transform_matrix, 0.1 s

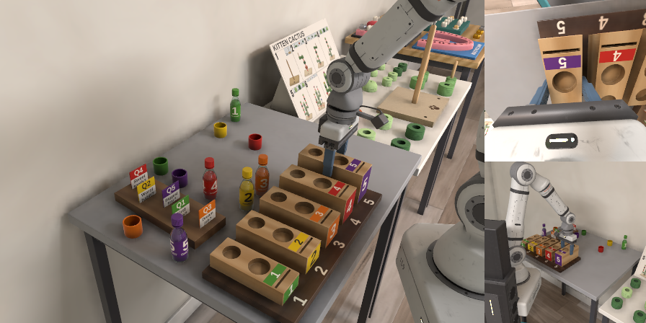R 302 -249 868, 0 0 -100, 51 86 0, 58. Base. Camera 471 610 1417, 5 -84 -54, -100 -6 1
matrix: -0.859 0.512 0.003 0.302 0.512 0.859 -0.005 -0.249 -0.005 -0.002 -1.000 0.868; gripper: 0.058
base: 0.000 0.000 0.000

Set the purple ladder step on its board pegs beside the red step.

matrix: -0.859 0.512 0.003 0.301 0.512 0.859 -0.005 -0.248 -0.005 -0.002 -1.000 0.866; gripper: 0.048
